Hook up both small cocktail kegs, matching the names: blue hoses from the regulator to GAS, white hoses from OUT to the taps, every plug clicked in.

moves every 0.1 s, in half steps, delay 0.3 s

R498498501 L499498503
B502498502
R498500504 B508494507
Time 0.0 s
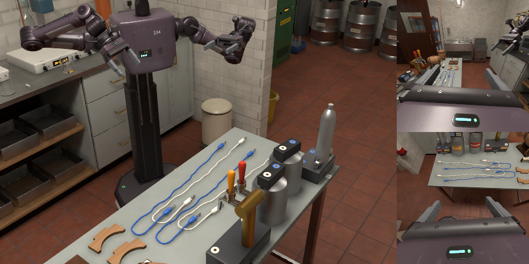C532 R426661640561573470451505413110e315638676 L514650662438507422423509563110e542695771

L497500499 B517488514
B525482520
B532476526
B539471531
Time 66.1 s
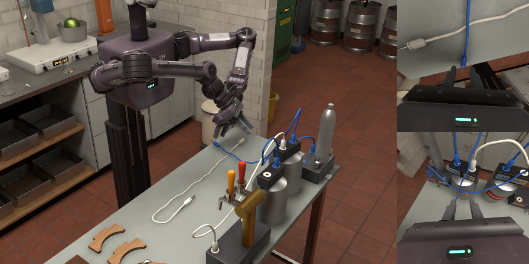C532 R544701578563574479472496404033e448622550 L517747643470595512420482442032e549651701

R475508490505500508500
R486502497
hold
hold
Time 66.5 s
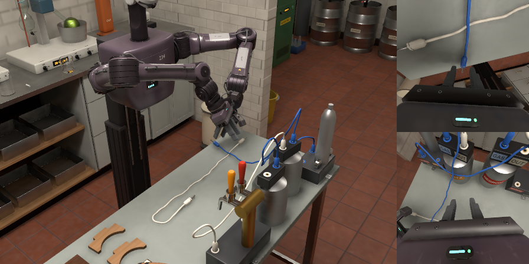C532 R532705574552584487475500403033e439623543 L517747643470594513420482442032e549652700

R497500499
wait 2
L496498498
R497500499
L496500498
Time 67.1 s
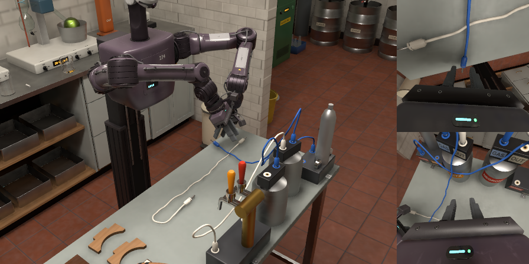C532 R531705574551585487475500403033e437623542 L518747643470594513420482442032e549652700

hold
hold
R498498501
L496502500
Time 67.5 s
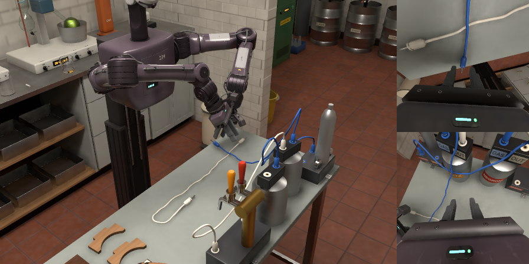C532 R531705573551585487475500403033e437623542 L517747642470594513420482442032e549652700

L494514502502504499500
L491526501502506499500
L488532500501504497500
L488534500501504497500
L491528501
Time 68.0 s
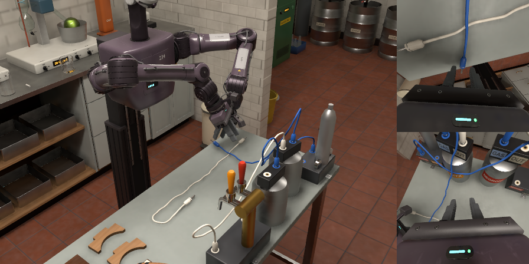C532 R532705574551585487475500403033e438623542 L517749642470594514419483443032e549652698

L494520502501502497468
L494510502
L496504500
hold
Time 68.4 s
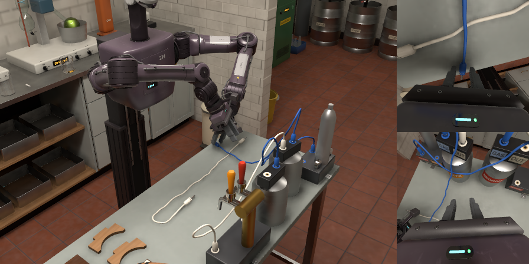C532 R532705573551585487475500403033e438623542 L515756642472595515418484446032e549656695

hold
hold
hold
hold
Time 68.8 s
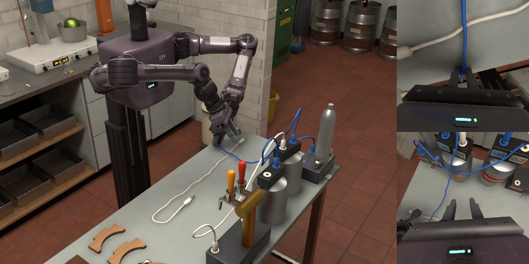C532 R531705573551585487475500403033e438623542 L515758642473595516417485446016e550657694

L506480494493500497500
L515462486487500494500
L532454472476500489500
L552454460469502484500
L573454447462502481500
L587456435456500478500e486486556
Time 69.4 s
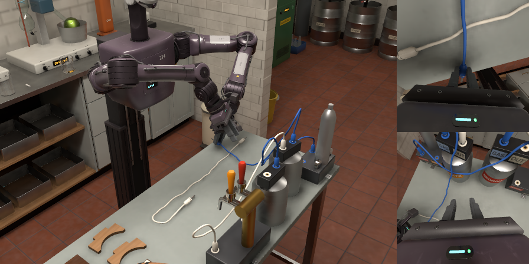C532 R532705573551585487475500403033e438623542 L516754641475596511417484447016e549655698

L598456431453498478500e484494557
L601458431452496476500e483504548
L603462435453496475500
L604464436453496475500
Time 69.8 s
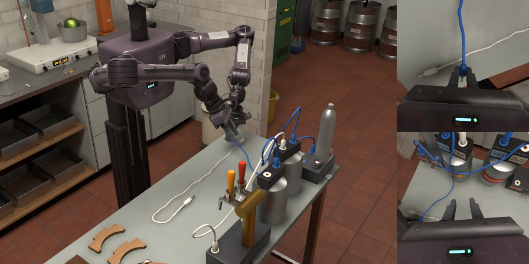C532 R532705574551585487475500403033e438623542 L532744629488598483414481453016e547651710

L606464435453494475500
L607466437454494472500
L606468440456494471500e502516496
L607468444456492469500
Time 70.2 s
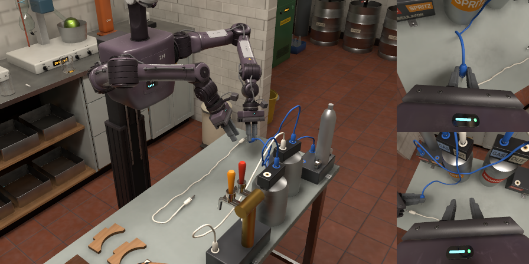C532 R532705574551585487475500403033e438623542 L556735614505586449412480457016e544652720

L602472447458492467500
L595480452462494467500
L579490460469494470500
L558500468475494476500
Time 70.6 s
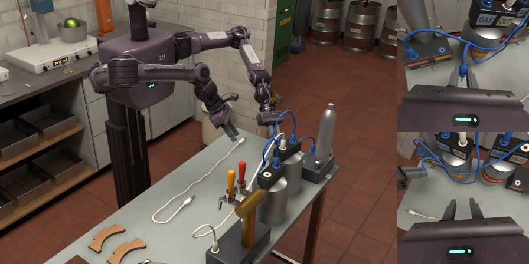C532 R532705574551585487475500403033e438623542 L580728601524561425410485459016e543656720

L536510475483494480500
L519514478489496486500
L508512486494498490500
L500508493
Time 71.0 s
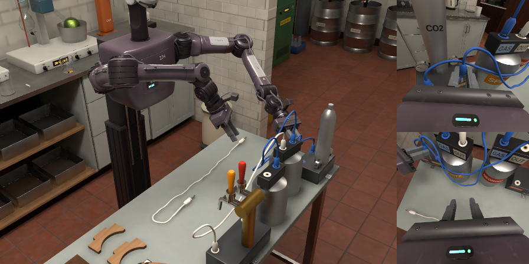C532 R532705574551585487475500403033e438623542 L599726592539535415410495457016e546664713

L498504497499500498500
hold
hold
hold
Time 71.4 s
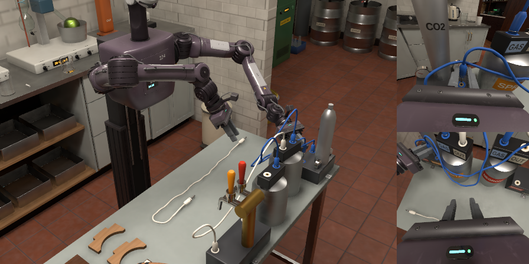C532 R532705574551585487475500403033e438623542 L603729589543527414410500455016e546669708

hold
hold
L496498498
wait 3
L498504497
L498512497
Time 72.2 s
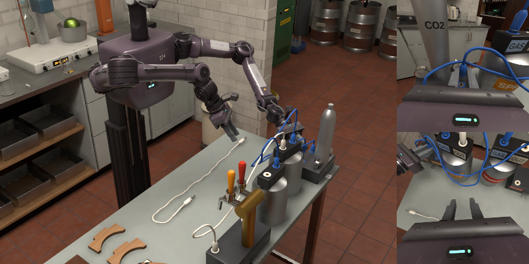C532 R532705574551585487475500403033e438623542 L603729588543527414410500456016e546669707

L496514498
L497516499
L497520499
L497524499e502512477
L496532500
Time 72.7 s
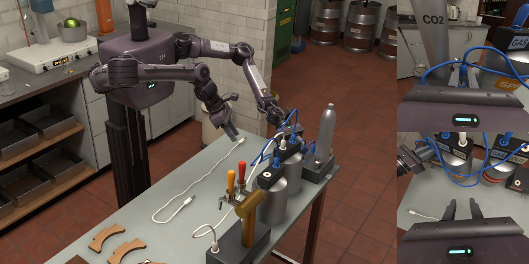C532 R532705574551585487475500403033e438623542 L603732588543527414410500456016e546671706

L497538499
L497554499
L497558499
L497566502
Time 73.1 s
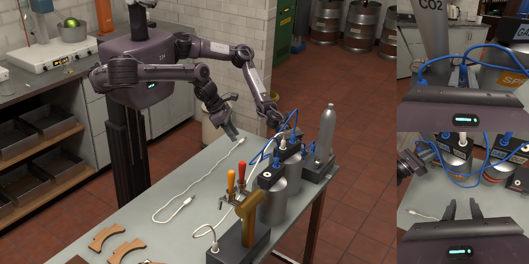C532 R531705574551585487475500403033e438623542 L603736588543525413410500456016e546673703

L497570502
L497558502
L497550502
L497538502
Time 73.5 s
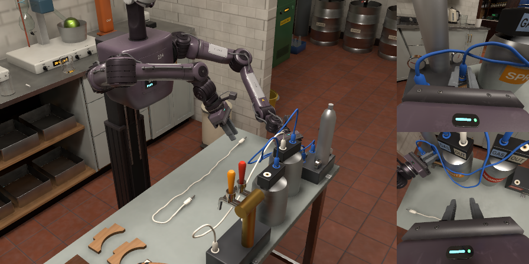C532 R531705574552585487475500403033e438623542 L603740588544521413410500455016e545678700

L497526502
L496510500
L496496500
L496494500
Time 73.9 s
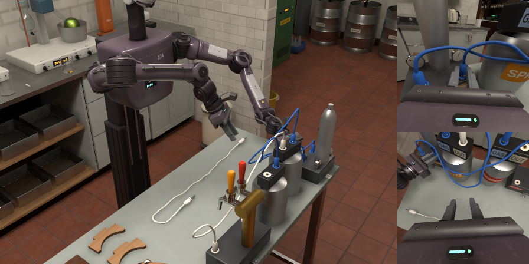C532 R531705574551585487475500403033e438623542 L603741588543521412410500456016e545679699

L496492500
hold
hold
L496496500500500500500
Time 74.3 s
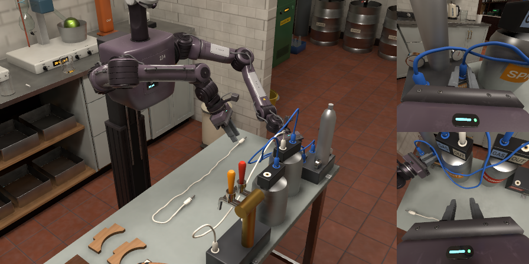C532 R532706573551585487475500403033e438623542 L603741588543526413410500456016e546676702

hold
hold
hold
R494496499505508504500 L494496502500500500516
R493494497511518507500
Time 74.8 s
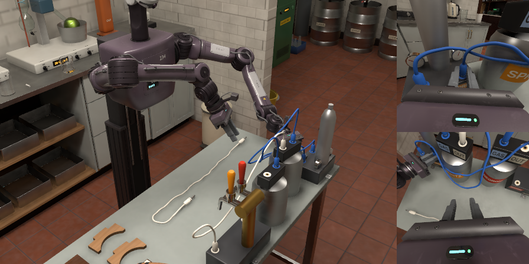C532 R532705573551585487475500403033e437623542 L603741588543526413410500456016e546675702

R492494495515526509500
R489498490518532510500
R487504483524538511500 L498500501
R485512476528542511500
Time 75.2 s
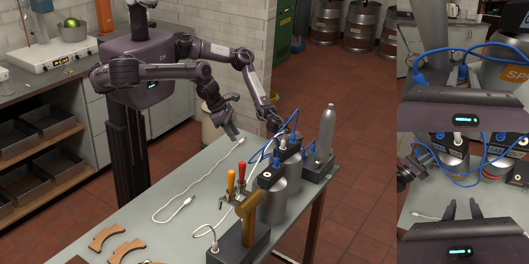C532 R531705573547587488466505406033e438623543 L603740588543526413410500456029e546675702

R480520472528544511500
R473524469527544509500 L494498502
R470526467528544506500 L488492515504498502500
R463532464527544504500 L483486530507496507500
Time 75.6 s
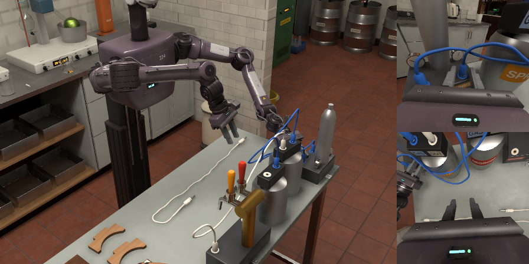C532 R529706569536593492439517423033e439626542 L603740588543526413410500456032e546675702

R456536464527546504500e458532472 L477478538513494513500
R452540462525546503500 L470474543519494519500
R446542461525546503500 L466468543524494523500
R441544459525546503500 L465464541529492527500
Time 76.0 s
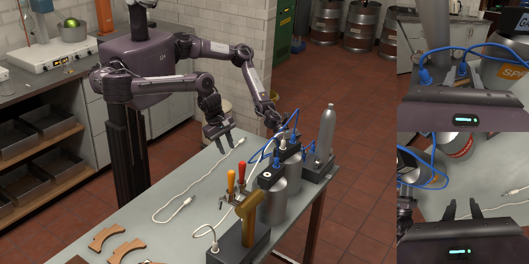C532 R522713561530595501416527453033e433633536 L600739592543531415411498454032e546673706

R435546458525546503500 L464464540532490527500
R432548460525546503500 L462466541533488526500
R427550463525546503500 L457468544532488525500
R425552465525546503500e421530495 L456468550532486525500
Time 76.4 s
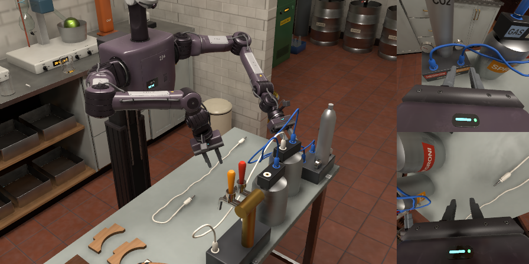C532 R510723553530595509405531492033e420641530 L593732602540554426415492448032e544662718

R426550469524542504500 L453472556533484522500
R433546476521538503500 L449478558531484516500
R445544485519534504500 L453486556525484510500e504476491
R460536490517526504500 L462490548520486506500
